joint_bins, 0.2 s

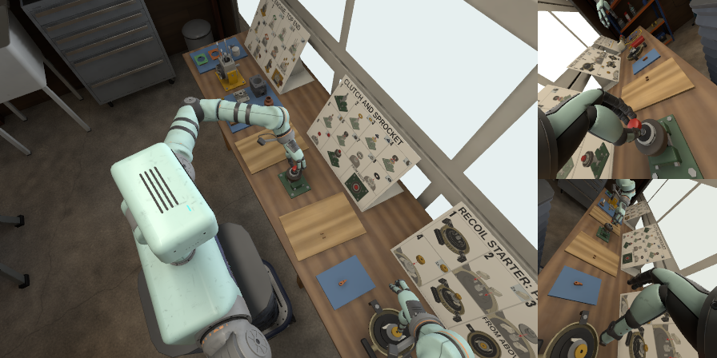R joints 33 84 -15 111 134 -84 -6, 411 -309 1133, 0 0 -100, 47 88 0, 81, tips 13 -10 103, 18 89 104, 3 90 105. L joints 36 71 -38 108 122 -66 -21, 421 227 1004, -3 -12 -99, -34 93 -10, 14, tips 12 -25 104, 20 -51 106, 5 -51 105. Torso joints 330. Base. Camera 141 -257 1950, 16 45 -88, 90 -44 -6

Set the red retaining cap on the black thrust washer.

128 128 128 128 128 128 128 255 128 128 128 128 128 128 128 128 128 123 128 129 127 128 130 123 2 128 128 128 128 128 128 128 128 128 128 128 128 128
